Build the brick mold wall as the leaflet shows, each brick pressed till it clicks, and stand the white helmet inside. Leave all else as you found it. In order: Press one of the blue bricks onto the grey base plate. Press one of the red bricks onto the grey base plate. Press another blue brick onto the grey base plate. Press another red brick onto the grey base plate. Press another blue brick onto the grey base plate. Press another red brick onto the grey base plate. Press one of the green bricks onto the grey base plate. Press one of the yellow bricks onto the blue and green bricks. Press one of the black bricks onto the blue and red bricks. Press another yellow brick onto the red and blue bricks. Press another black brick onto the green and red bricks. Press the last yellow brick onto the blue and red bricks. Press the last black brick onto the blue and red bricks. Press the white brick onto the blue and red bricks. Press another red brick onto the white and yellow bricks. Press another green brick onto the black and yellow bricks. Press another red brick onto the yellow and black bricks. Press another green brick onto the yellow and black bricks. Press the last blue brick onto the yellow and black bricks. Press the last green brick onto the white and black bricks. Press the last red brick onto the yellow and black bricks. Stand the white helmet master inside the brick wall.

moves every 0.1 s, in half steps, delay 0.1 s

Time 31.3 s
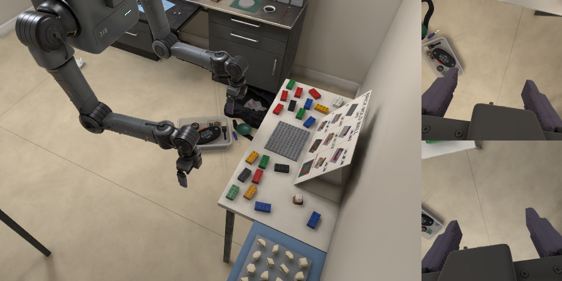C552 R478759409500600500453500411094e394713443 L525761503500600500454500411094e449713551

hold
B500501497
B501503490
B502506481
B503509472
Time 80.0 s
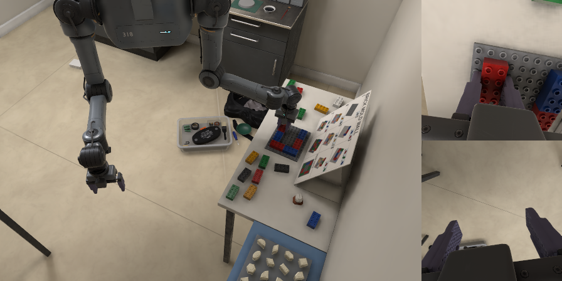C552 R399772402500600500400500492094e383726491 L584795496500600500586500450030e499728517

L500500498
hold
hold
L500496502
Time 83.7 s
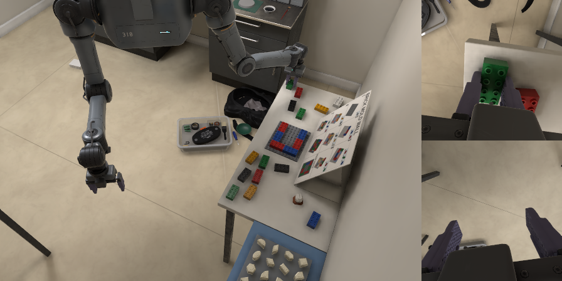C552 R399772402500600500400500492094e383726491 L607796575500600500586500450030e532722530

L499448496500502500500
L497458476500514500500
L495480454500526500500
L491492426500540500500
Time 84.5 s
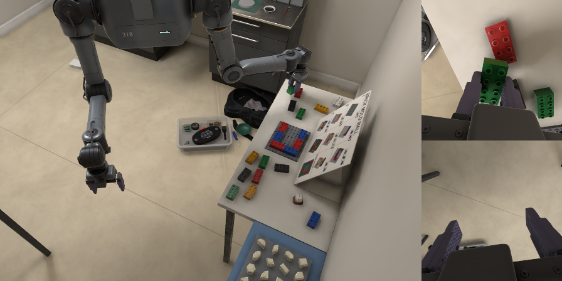C552 R399772402500600500400500492094e382726491 L604785551500600500555500416030e519726524

L486496391498560500500
L486498391498560500500
L486500391500560500500
L488504390500562500500
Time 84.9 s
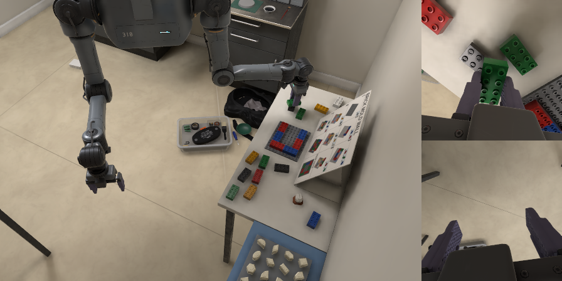C552 R398772402500600500400500492094e382726491 L600784523500600501505501400030e510728519

L488506392498560500500
L489506398498556500500
L489508408498550500500
L489508427500540500500
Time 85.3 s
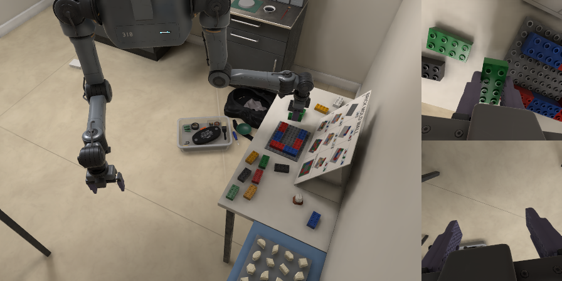C552 R398772402500600500400500492094e382726491 L598786503500600500467500406030e508728518

L493506446500530500500
L496502472498516500500
hold
L500500500500500500500
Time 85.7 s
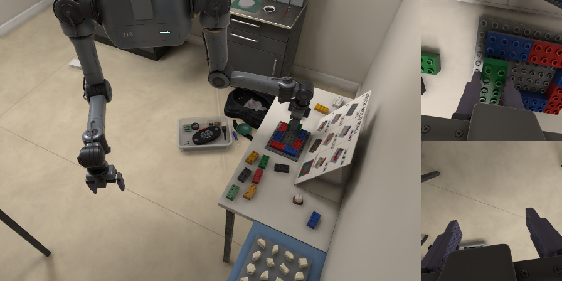C552 R399772402500600500400500492094e382726491 L597787494500600500450500414030e509728516

hold
hold
L500508502
L500516502
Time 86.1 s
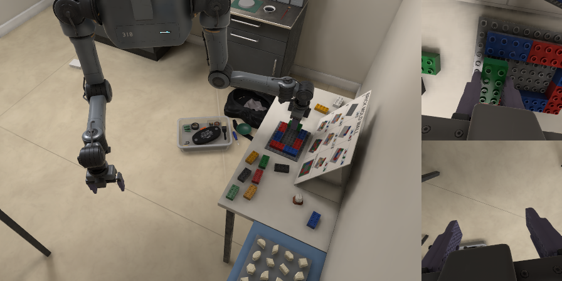C552 R399772402500600500400500492094e383726491 L597787494500600500450500413030e509728516

L500518502
L500514502
hold
L500502500
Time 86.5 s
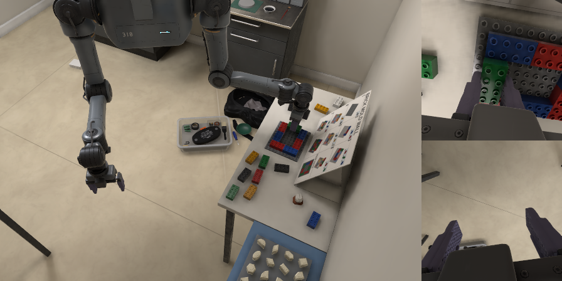C552 R398772402500600500400500492094e383726491 L596790494500600500450500413030e509728517

hold
hold
L500508500
L500518498
L500520498
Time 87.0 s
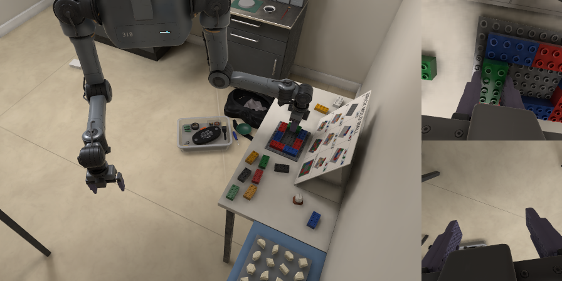C552 R399772402500600500400500492094e383726491 L597792494500600500450500413030e509728517

L498514500
L500508500
hold
hold
L496516501
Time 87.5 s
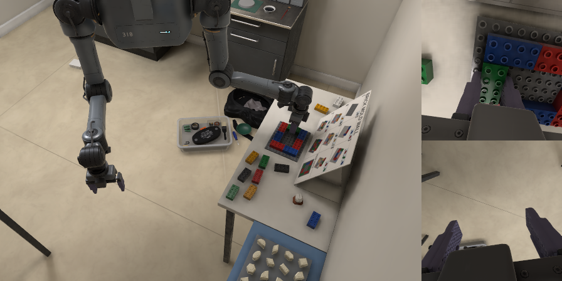C552 R399772402500600500400500492094e383726491 L596794494500600500450500413030e510728517

L494526501
hold
L492520502
hold
hold
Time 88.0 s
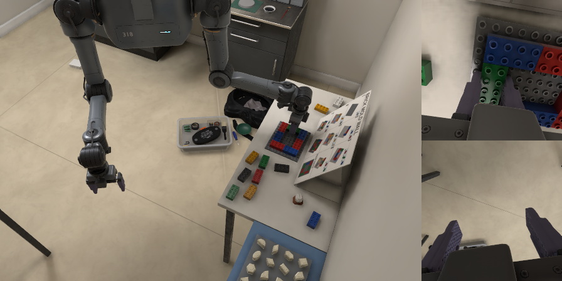C552 R399772402500600500400500492094e383726491 L597795494500600500450500413030e509728517

L496510501
L500502500500500500510
L500500500
hold
hold
